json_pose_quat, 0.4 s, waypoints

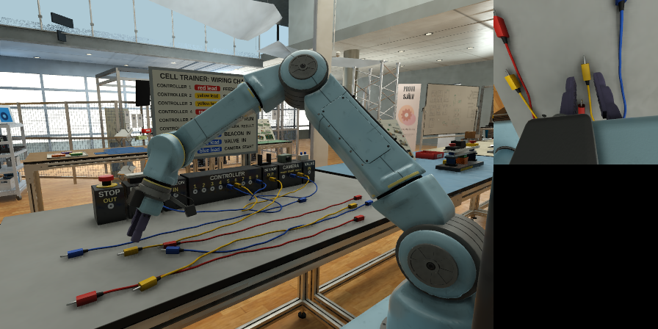R 486 387 47, -1 45 -89, 100 2 0, 25. Base. Camera -112 507 293, 81 -56 -17, -57 -82 -1
{"arm": {"position": [0.486, 0.387, 0.047], "rotation": [0.167, -0.682, -0.693, -0.163], "gripper": 0.025}, "base": [0.000, 0.000, 0.000]}

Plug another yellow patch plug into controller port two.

{"arm": {"position": [0.489, 0.388, 0.021], "rotation": [0.165, -0.692, -0.682, -0.169]}}
